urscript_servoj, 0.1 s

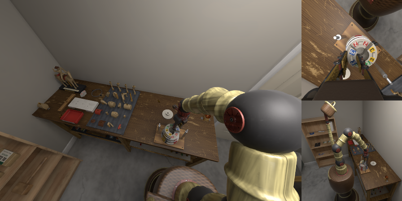R joints -15 -1 38 111 0 33 150, 438 113 988, 0 0 -100, -71 71 0, 29. Torso joints 282. Base. Head 16 52. Camera 48 213 1766, 59 16 -79, 27 -96 0
servoj([-0.2677, -0.0255, 0.6600, 1.9335, -0.0001, 0.5712, 2.6221])
rq_move(198)
set_torso([0.282])
set_base([0.000, 0.000, 0.0000])
set_head([0.2718, 0.9093])

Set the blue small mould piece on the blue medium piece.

servoj([-0.2691, -0.0126, 0.6768, 1.9335, 0.0004, 0.5364, 2.6231])
rq_move(221)
set_base([0.000, 0.000, 0.0002])
